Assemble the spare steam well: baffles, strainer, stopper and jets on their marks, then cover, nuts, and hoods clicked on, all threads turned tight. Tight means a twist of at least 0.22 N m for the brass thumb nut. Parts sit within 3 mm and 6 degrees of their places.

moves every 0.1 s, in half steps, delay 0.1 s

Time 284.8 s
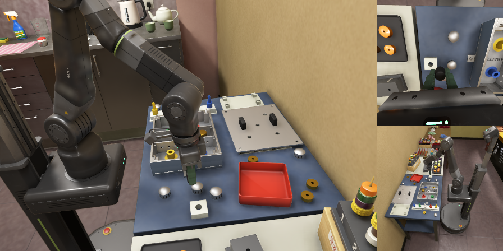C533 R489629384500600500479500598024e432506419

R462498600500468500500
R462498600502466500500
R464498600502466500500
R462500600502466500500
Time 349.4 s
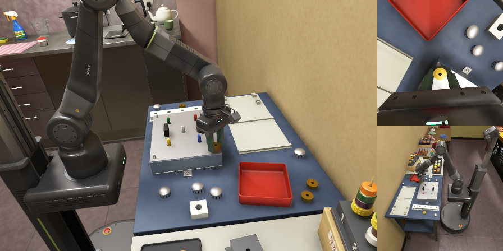C533 R509636421500600500421500438032e445512433

R500504500498608500500
R500504500498610500500
R500504500500610500500
R500504500500610500500
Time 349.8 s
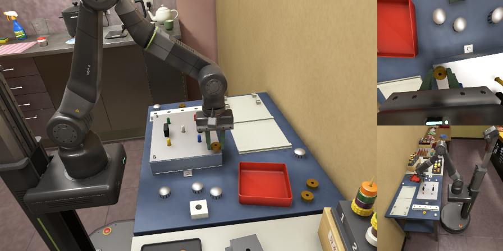C533 R510636421500600500401500513032e445512433

R500504500498610500500
R500504500500610500500
R500504500500610500500
R500504500500610500500
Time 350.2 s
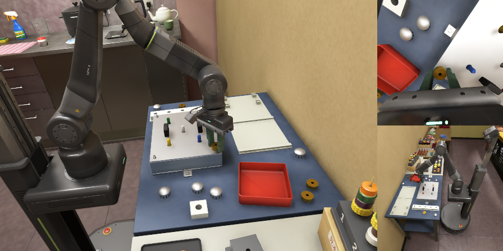C533 R510636421500600500441500581032e445512433

R498504500500610500500
R498504500500610500500
R498504500500610500500
R498504500500610500500
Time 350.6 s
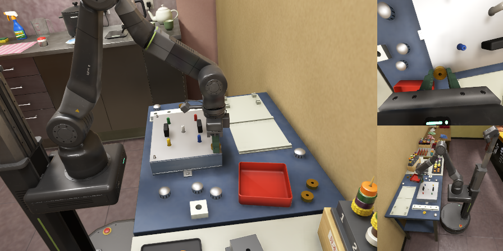C533 R510636421500600500517500598032e445512433

R498504500500610500500
R498504500500610500500
R498504500500608500500
R498504500502608500500
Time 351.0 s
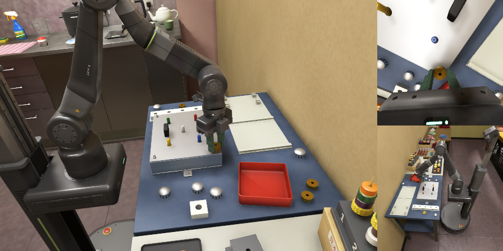C533 R510636421500600500583500555032e445512433

R498504500502610500500
R498504500500610500500
R498504500500610500500
R498504502500610500500
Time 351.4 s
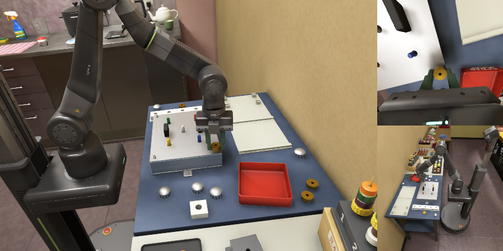C533 R509636421500600500598500479032e445512433

R498504502500610500500
R498504502500610500500
R498504502500604500510
R498504502500568500509
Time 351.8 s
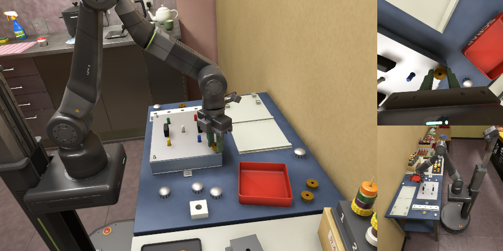C533 R509636421500600500552500415032e445512433

R498504500500528500500
hold
hold
hold
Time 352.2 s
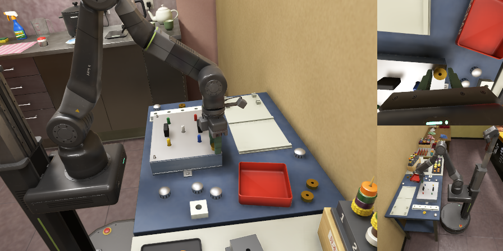C533 R509636421500600500524500403041e445512433

hold
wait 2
R498498502500454500500
R498498502500408500500
R498498500500390500500
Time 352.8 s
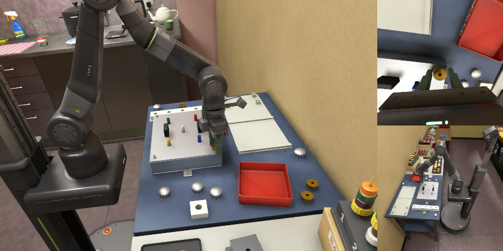C533 R509637421500600500536500407041e445512433

R498498500502388500500
R498498500502388500500
R498498500500388500500
R498498500500386498500
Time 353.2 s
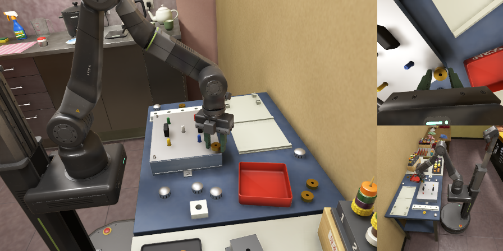C533 R509636421499600500593501464041e445512433

R498498500500386500500
R498500500500388500500
R498500502500388500500
R498498500500388500500
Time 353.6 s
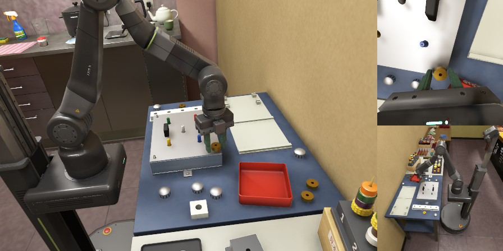C533 R509636421500600500589500545041e445512433

R498498500500388500500
R498498500500388500500
R498498500500388500500
R498498500500388500500
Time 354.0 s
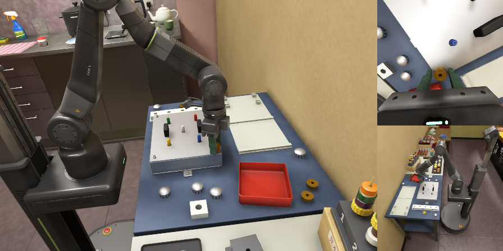C533 R509636421500600500526500596041e445512433

R498500500500388500500
R498500500500388500500
R498498500500388500500
R498498502500388500500
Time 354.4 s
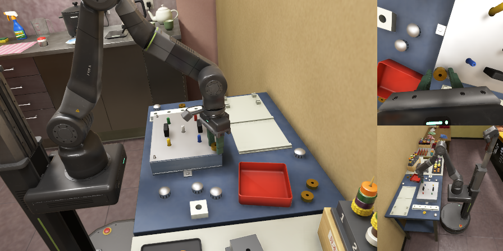C533 R509636421500600500446500584041e445512433

R498498502500388500500
R498498500500388500500
R500498500500388500500
R498498500500388500500
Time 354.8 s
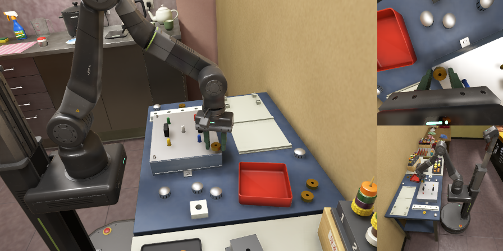C533 R509636421500600500401500517041e445512433

R498498500500388498500
R498498500500388498500
R498500500500388500500
R498500500500386500500
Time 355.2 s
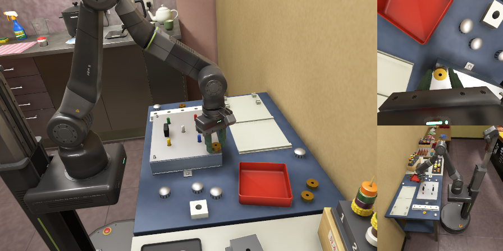C533 R510636421500600500421500438041e445512433

R498498500500394500460
R498498500500432500500
R498498502500470500500
hold
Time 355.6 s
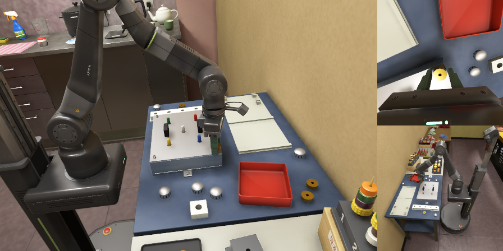C533 R510636421500600500480500402041e445512433

hold
hold
hold
hold
R498498500500546500500
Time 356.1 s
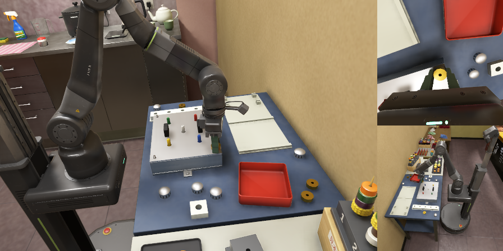C533 R510636421500600500484500401030e445512433

R498498500500592500500
R498498500500610500500
R498498500500612500500
R498498502500614500500
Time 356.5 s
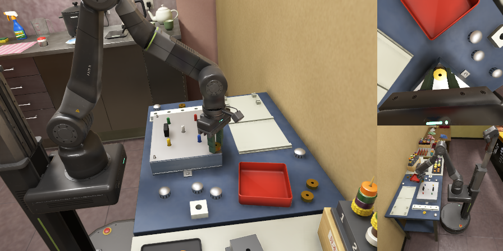C533 R510636421500600500428500430030e445512433

R498498502500612500500
R498498502500612500500
R498498502500612500500
R498498502500612500500
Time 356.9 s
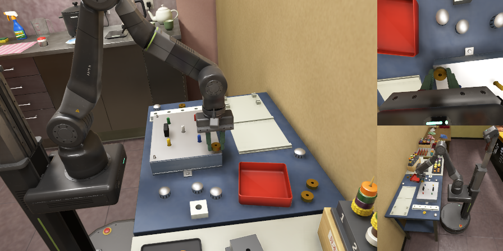C533 R509636421500600500400500507030e445512433

R498498502500612500500
R500498500500614500500
R500498500500614500500
R500498500500612500500
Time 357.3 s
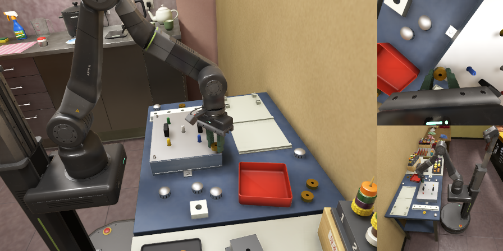C533 R509636421500600500438500579030e445512433

R500498500500612500500
R500498500500612500500
R500498500500612500500
R500498500500612500500
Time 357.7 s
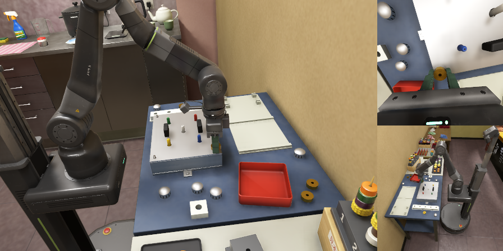C533 R509636421500600500517500599030e445512433

R500498500500612500500
R500498500500612500500
R500498500500612500500
R498498500500614500500
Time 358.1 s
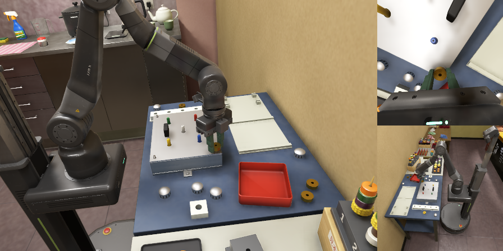C533 R509636421500600500584500554030e445512433

R498498500500614500500
R498498500500612500500
R498496500500612500500
R498496500500612500500
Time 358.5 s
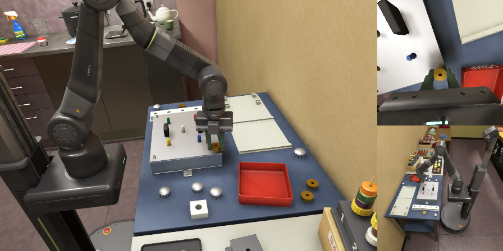C533 R510636421500600500596500473030e445512433

R498496500500612500500
R498496500500612500500
R498496500500606500511
R498496500500568500500
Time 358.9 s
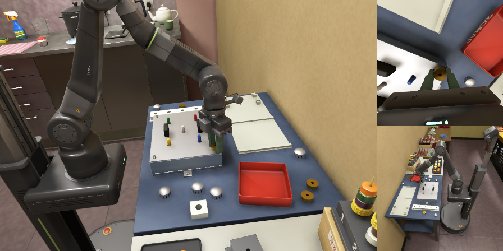C533 R510636421500600500546500411030e445512433

R498496500500528500500
hold
hold
hold
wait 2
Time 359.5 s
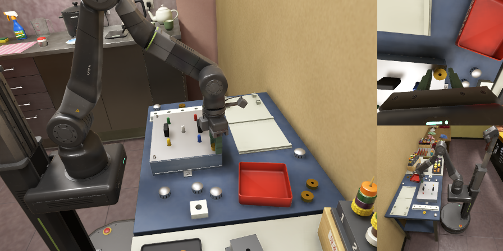C533 R510636421500600500525500403041e445512433

R498500500500454500500
R498500500500406500500
R498498500500388500500
R496498501500388500500
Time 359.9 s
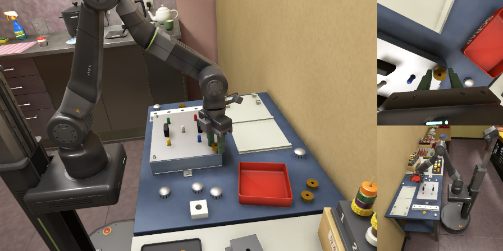C533 R510636421500600500564500423041e446512433

R498498502500388500500
R498498500500388500500
R498500500502388500500
R498500500502388500500
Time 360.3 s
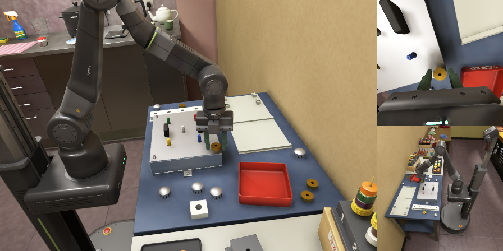C533 R510636421500600500600500496041e445512433

R498498500500388500500
R498498500500388500500
R498498500500388500500
R498500500500388500500
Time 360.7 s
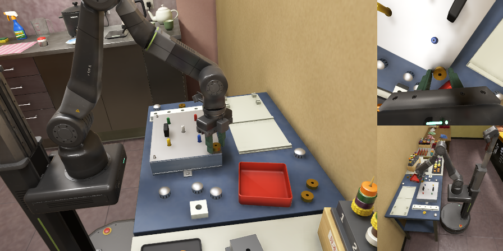C533 R510636421500600500577500564041e445512433

R498500500500388500500
R498498500500388500500
R498498500500388500500
R496498499500388500500
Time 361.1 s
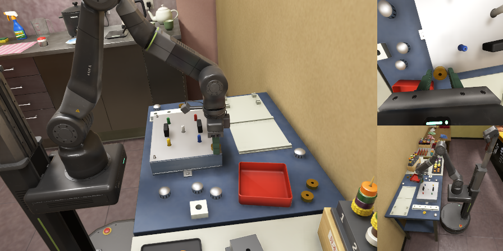C533 R510636421500600500494500600041e446512433

R498500502500388500500
R498498502500388500500
R498498500500386500500
R498498500500386500500
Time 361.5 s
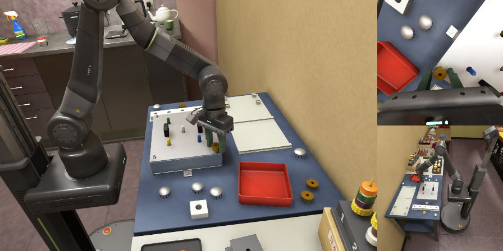C533 R510636421500600500429500571041e445512433

R498500500500388500500
R498500500500388500500
R498498500502388500500
R498498500502388500500
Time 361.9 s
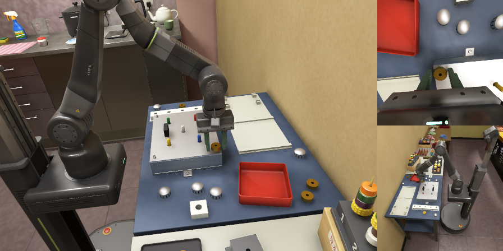C533 R510636421500600500400500494041e446512433

R498498500500388498500
R498500500500388498500
R498498502500388500500
R498498500500396500460
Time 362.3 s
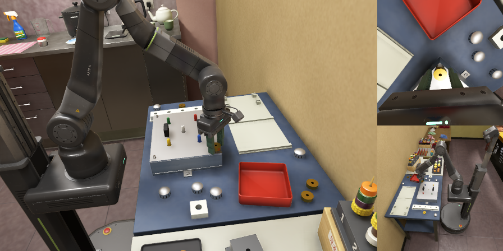C533 R510636421500600500446500416041e445512433

R498498500500430500500
R496500499500470500500
R498500500500492500500
hold
